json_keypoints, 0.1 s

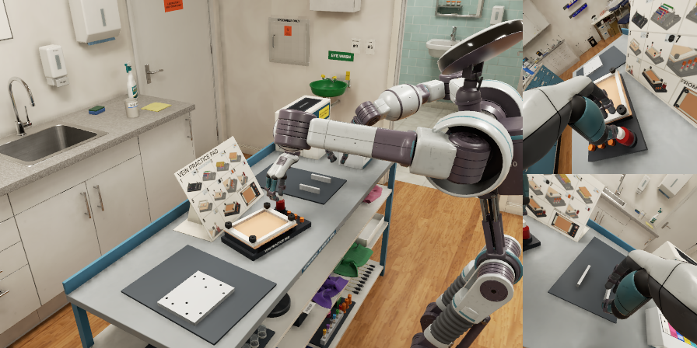R 596 -280 163, 0 1 -100, 100 -5 0, 24, tips 21 35 153, 30 80 155, 6 80 154. L 707 66 123, 1 0 -100, -8 -100 0, 25, tips 22 -36 153, 34 -81 155, 9 -82 155. Base. Camera -115 1495 1023, 48 -76 -44, -85 -52 -3
{"right": {"points": [596.2, -281.3, 282.6, 573.7, -279.3, 162.7, 618.0, -281.4, 162.5], "thumb": [21.3, 35.4, 152.8], "index": [30.0, 80.2, 154.7], "middle": [5.9, 80.2, 154.3]}, "left": {"points": [706.0, 66.0, 242.8, 705.5, 43.8, 122.7, 708.9, 88.8, 122.9], "thumb": [21.6, -36.0, 152.5], "index": [34.0, -81.4, 154.7], "middle": [8.7, -81.5, 154.5]}, "base": [0.0, 0.0, 0.000]}

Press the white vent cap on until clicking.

{"right": {"points": [598.8, -281.1, 284.1, 576.1, -279.1, 164.2, 620.9, -281.2, 164.1], "thumb": [21.4, 34.7, 152.9], "index": [30.0, 80.3, 154.7], "middle": [6.0, 79.6, 154.3]}, "left": {"points": [707.1, 64.5, 242.8, 705.4, 43.4, 122.0, 709.2, 93.1, 123.6], "thumb": [21.4, -31.3, 154.0], "index": [34.0, -81.3, 154.7], "middle": [8.8, -81.8, 154.9]}, "base": [0.0, 0.1, 0.000]}
